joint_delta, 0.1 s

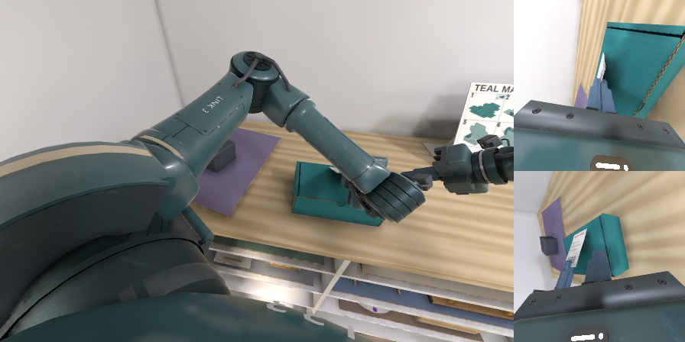R joints 78 8 -69 51 -76 67 9, 604 69 140, 3 72 -70, 44 -63 -63, 0. L joints 101 25 -115 113 -137 102 36, 521 168 134, 70 49 -53, -43 -31 -85, 0. Torso joints 377. Base. Head 47 41. Camera 87 62 473, 51 55 -66, 73 -68 0

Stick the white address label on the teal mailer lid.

R504409493405486460484500 L499474466502507493544500 T501 B500500500
